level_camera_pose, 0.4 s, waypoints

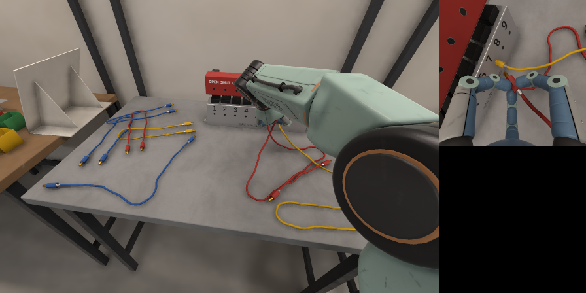R 203 351 543, 48 74 48, -16 61 -78, 11, tips 0 -11 129, 14 6 132, -13 5 132. Base. Camera 1318, 0 66 75, 100 0 0
R551588386548574548484561422011t500500500i500500500m500500500 B500500500

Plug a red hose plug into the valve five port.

R536595393546560565522564426001t500501501i488496492m512496492
